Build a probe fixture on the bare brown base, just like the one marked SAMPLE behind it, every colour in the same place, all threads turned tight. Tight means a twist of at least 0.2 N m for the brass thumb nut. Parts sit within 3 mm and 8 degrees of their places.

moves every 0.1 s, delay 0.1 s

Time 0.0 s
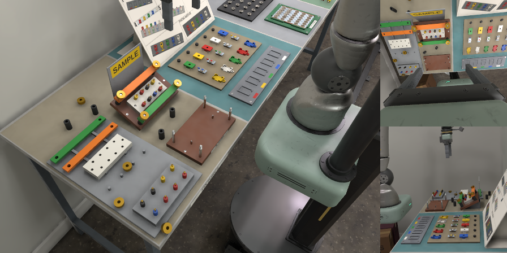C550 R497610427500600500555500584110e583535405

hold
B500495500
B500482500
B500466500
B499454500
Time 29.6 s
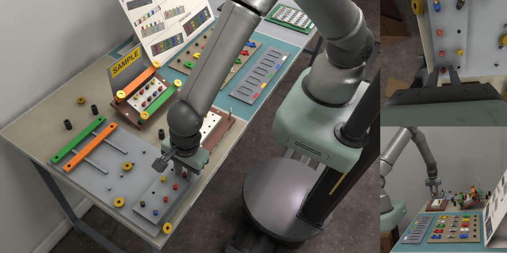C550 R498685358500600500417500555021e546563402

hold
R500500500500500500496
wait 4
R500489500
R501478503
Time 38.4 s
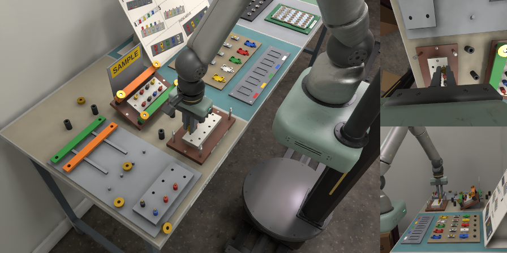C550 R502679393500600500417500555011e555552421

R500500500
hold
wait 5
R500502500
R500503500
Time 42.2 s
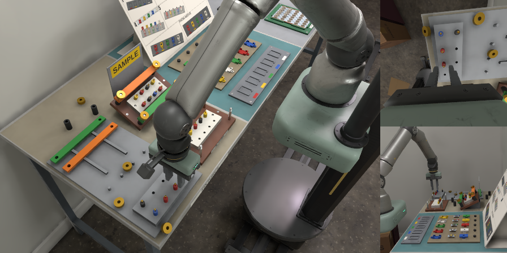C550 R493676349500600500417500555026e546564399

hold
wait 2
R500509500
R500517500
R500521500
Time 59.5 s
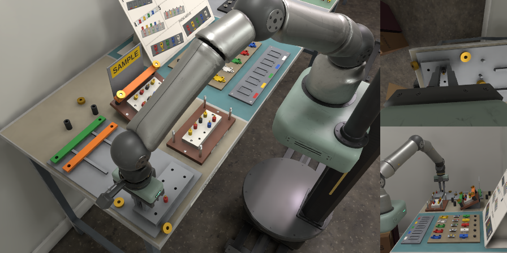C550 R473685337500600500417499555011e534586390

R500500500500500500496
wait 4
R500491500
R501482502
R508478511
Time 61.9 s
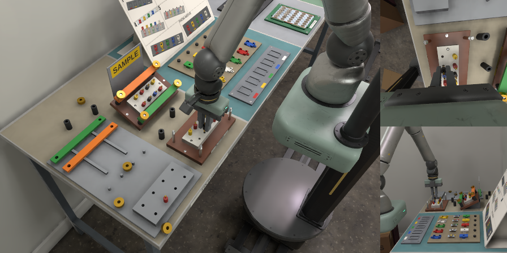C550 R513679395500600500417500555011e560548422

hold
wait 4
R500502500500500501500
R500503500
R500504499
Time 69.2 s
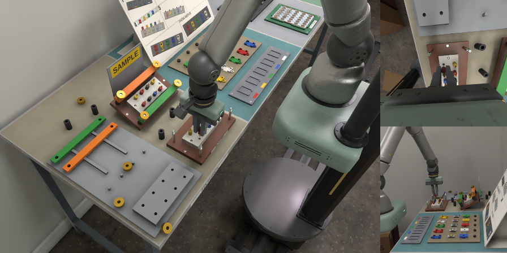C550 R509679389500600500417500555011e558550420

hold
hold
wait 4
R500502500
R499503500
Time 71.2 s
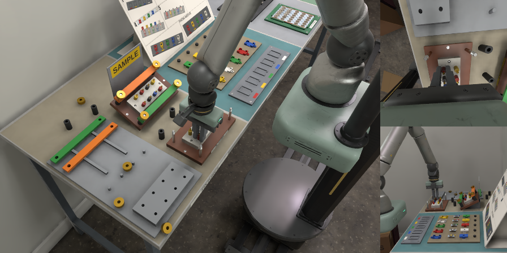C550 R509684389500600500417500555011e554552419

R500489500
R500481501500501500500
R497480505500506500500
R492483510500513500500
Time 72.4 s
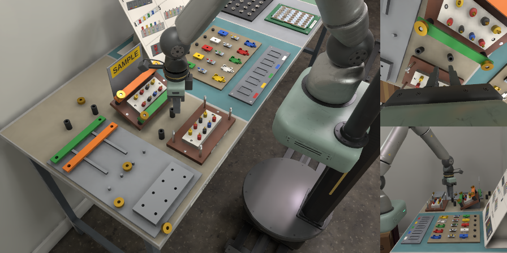C550 R490678415500600500512500599024e551554423

R495507507500509501500
hold
R500500500
hold
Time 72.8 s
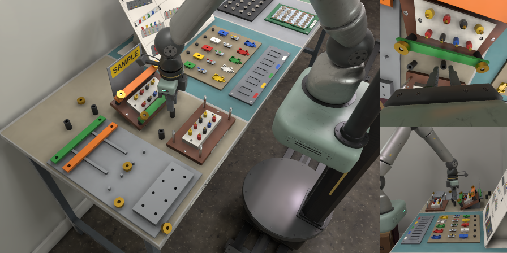C550 R488681418500600500524500597024e550555423

R500500500500499500508
hold
hold
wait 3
R500507499
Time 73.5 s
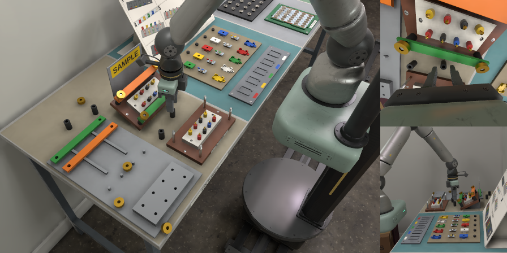C550 R488681418500600500523500597032e550555423

R500514499501501500500
R500517500
R500515500
R500509501
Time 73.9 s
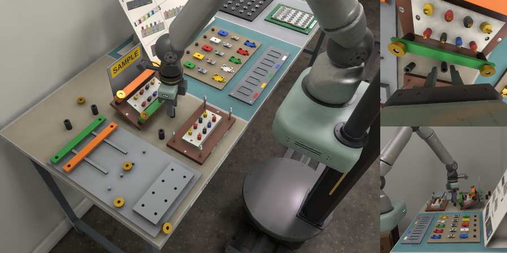C550 R488686417500600501524499597032e546559422

hold
hold
R500500500
R500500500500500500483
hold
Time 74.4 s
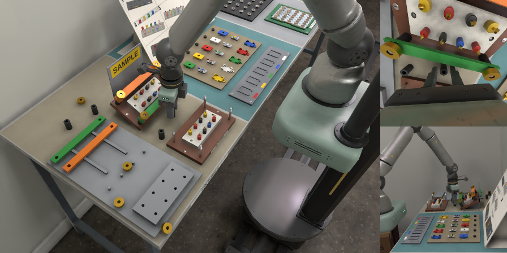C550 R488688417500600501524499597032e546559422

hold
R500500500500500500496
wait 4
R501489500
R504478499
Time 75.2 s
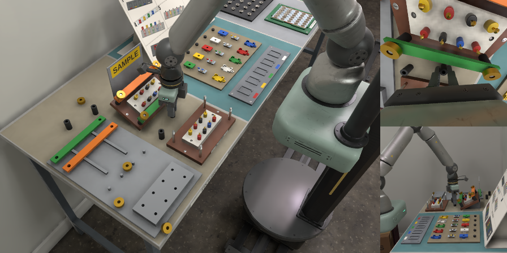C550 R488687417500600501524499597017e547558422

R519468497
R535463495
R550465493
R558473491
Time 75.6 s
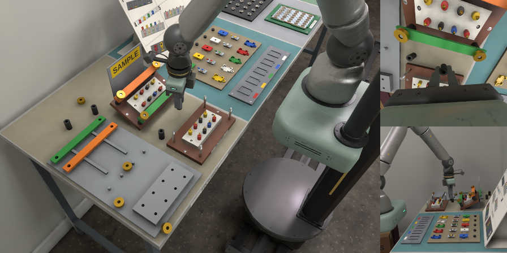C550 R499673416499600501524500597017e564546422

R562481491
R562487491
R552494492
R538501494
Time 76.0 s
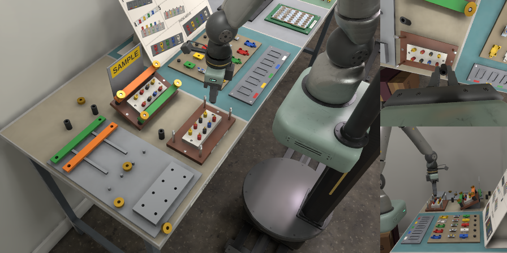C550 R525665412499600501524500597017e585537423

R520511497
R506516499
R500512500
hold
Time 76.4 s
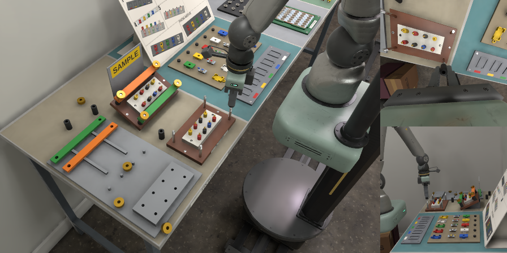C550 R533670411500600501524499597017e584538423

hold
R500500500
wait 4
R500503500
R500507500
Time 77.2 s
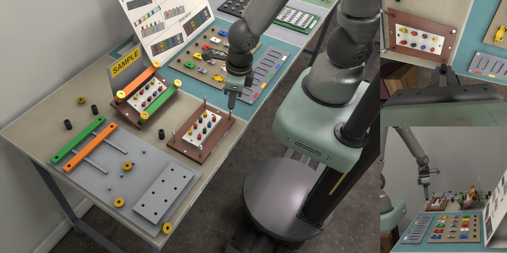C550 R533671411500600501524499597017e584538422

R500511500
R501516500500499500500
R500522500
R500526500
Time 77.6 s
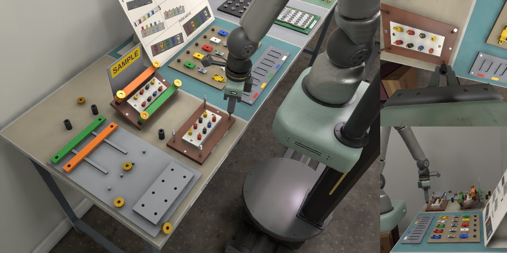C550 R533676411500600501523499597017e579539422

R500521500
R500514500
R500506500
hold
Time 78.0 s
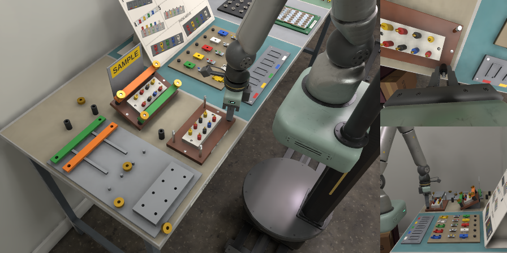C550 R533684411500600501523499597017e570543419

hold
R500500500500500500515
R500498500
R500489500
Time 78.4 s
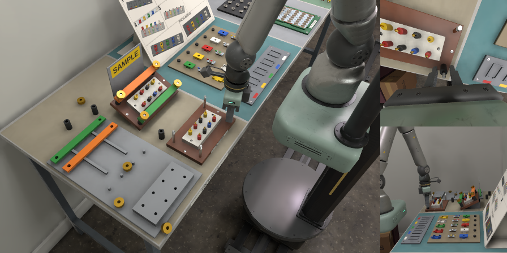C550 R533684411500600501523499597032e570543420

R499480500
R497478500
R491479501
R475485503
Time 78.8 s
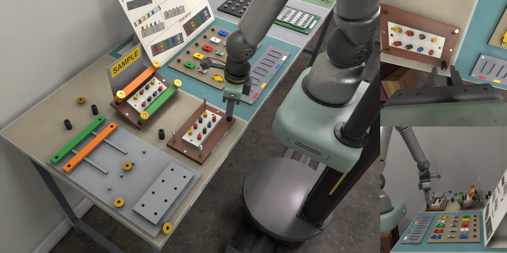C550 R532676411500600501523499597032e577540421

R459492503
R445499500
R439502495
R438505486
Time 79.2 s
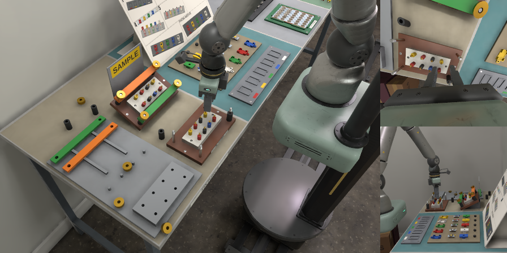C550 R513673411500600501523499597032e570543422

R441508477
R448511470
R456512469
R469512476
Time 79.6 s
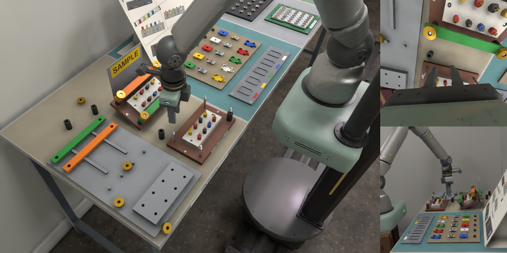C550 R486678400500600501523499597032e549557415

R481512484
R491507493
hold
hold
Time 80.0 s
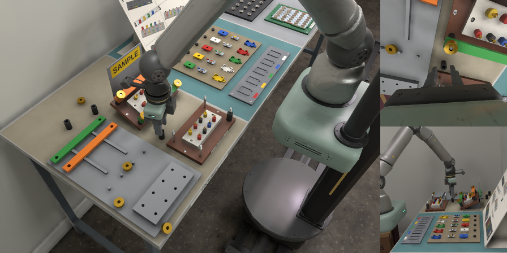C550 R481681395500600501523499597032e545561413

hold
hold
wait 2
R500507499
R500514499499501500500
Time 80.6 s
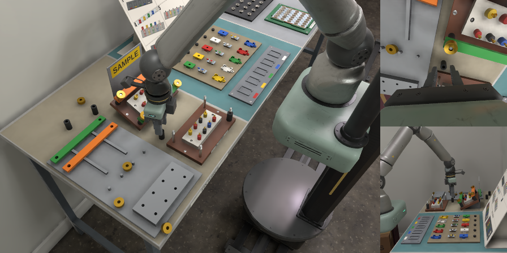C550 R481681395500600501523500597032e545561413

R500517500
R500514501
R501509500
hold
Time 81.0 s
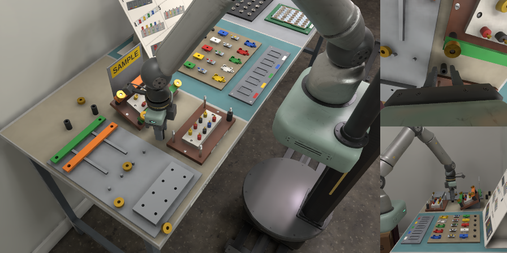C550 R481688395500600500524500597032e542564412

hold
hold
R500500500500500499483
hold
hold
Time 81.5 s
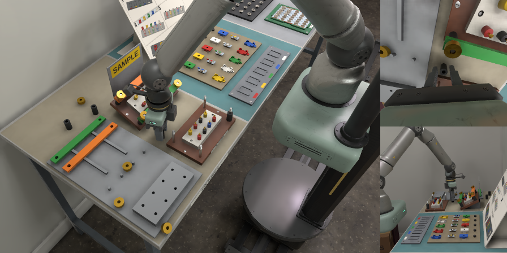C550 R481688395500600500524500597017e542564412

R499500500500500501496
hold
hold
hold
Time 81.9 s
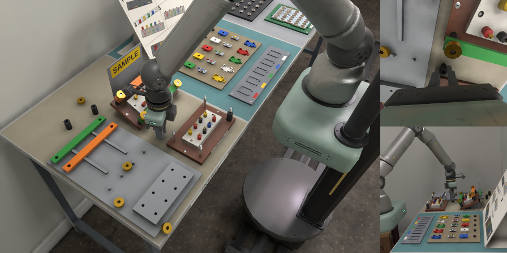C550 R481688395500600500524500597017e542564412

R501489500
R503478503
R514468512500502500500
R526463522500504499500
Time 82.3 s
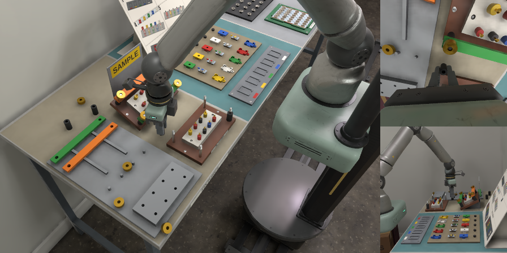C550 R483680398500600500525500597017e547558414

R537465531500505499500
R544473538500506499500
R547481541500507500500
R546487540500507500500
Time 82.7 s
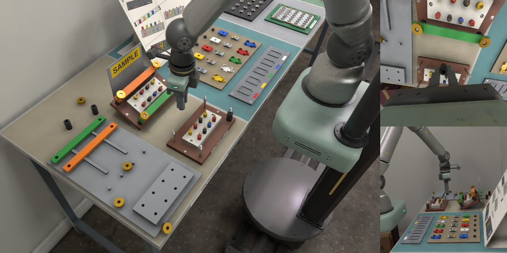C550 R499668411500600499533501595017e561548420

R538494533500506499500
R527502524500505499500
R515511513
R505516504
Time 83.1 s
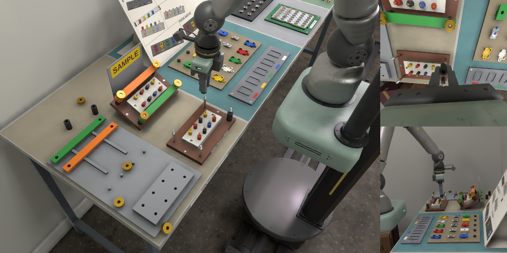C550 R514667424500600499541501591017e574541426

R500511500
R500504500
hold
hold
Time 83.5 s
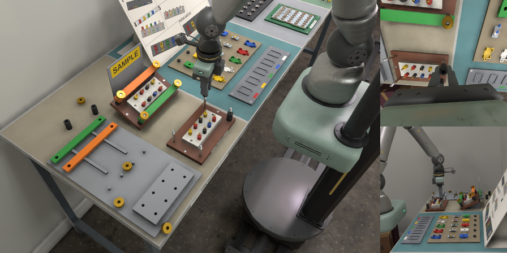C550 R514670424500600499540501591017e572542426

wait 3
R500503499501500500500
R500507499
R500512500
R500516500
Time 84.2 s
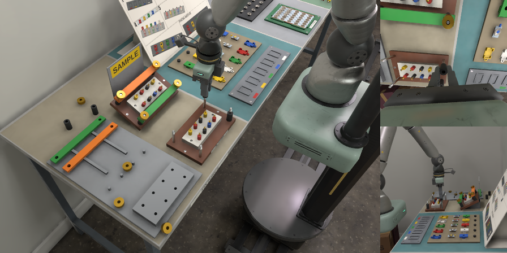C550 R514672424500600500540500592017e569543426

R500522500
R500525500
R500521500
R500514500
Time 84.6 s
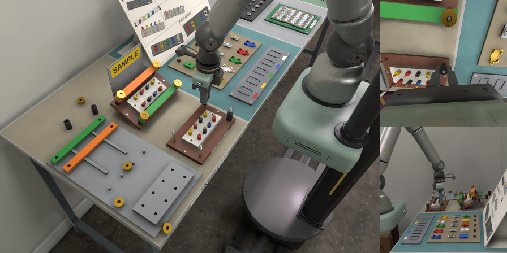C550 R514681424500600500540500591017e563546425

R500507500
hold
hold
R500500500500500500510
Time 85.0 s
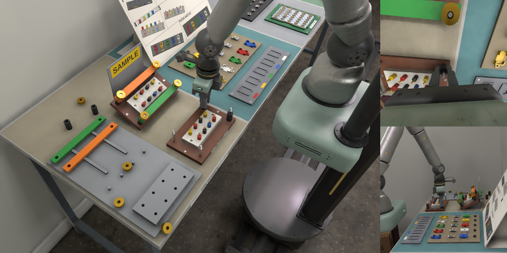C550 R514685424500600500540500591017e560548425

R500498500500500500507
R500489500
R499478499
R494465496
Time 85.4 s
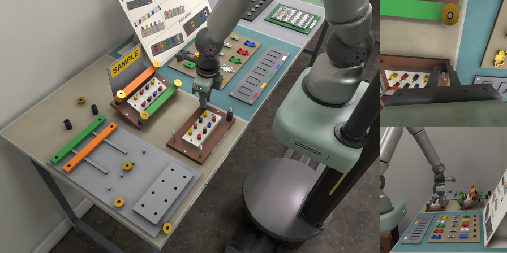C550 R514683424500600500540500591024e562547425

R486456491
R471458481
R457467472
R447477469e478512485
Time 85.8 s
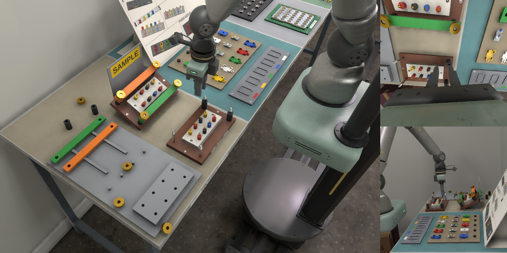C550 R505664418500600500540500591024e569543423

R443483471
R440489475
R437493482
R435496492
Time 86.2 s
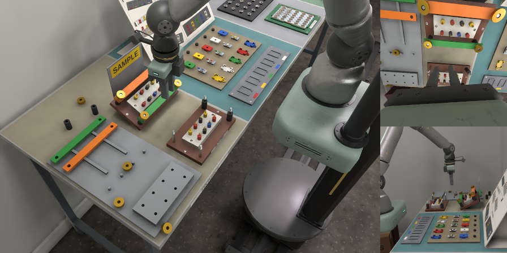C550 R479657406501600500540499591024e553553417

R434499502
R434503512
R437506518
R444508522
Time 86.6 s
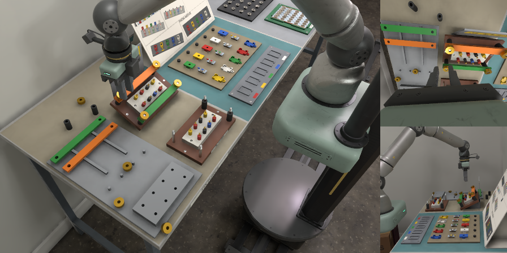C550 R451657408501600500540499591024e534573418

R451510523
R458512522
R467516518
R475520514
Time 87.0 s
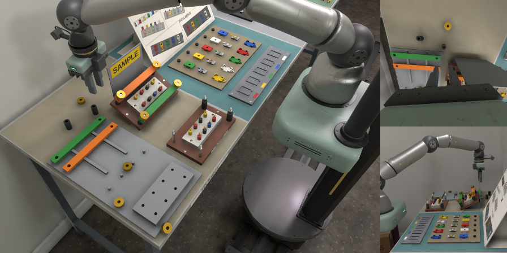C550 R431662417501600500540500592024e519599422

R486529508
R495538504
R499534500
R499527500
